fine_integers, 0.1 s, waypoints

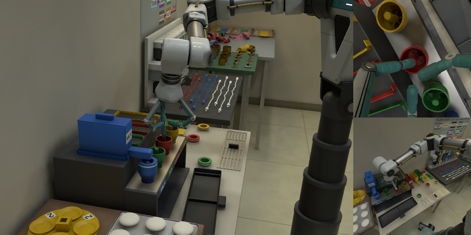R 554 -77 211, 3 -26 -97, -9 96 -26, 8, tips 0 0 200, 14 8 146, -14 8 146. Base. Camera 765 1079 742, -20 -91 -37, -98 20 3
55371,-7697,21073,-1407,30941,-4083,819,0,0,19957,1350,769,14611,-1366,824,14605,0,0,0

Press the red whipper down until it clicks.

55346,-7680,21765,-1428,30987,-3965,892,0,54,20161,1339,752,14613,-1370,834,14596,32,40,3
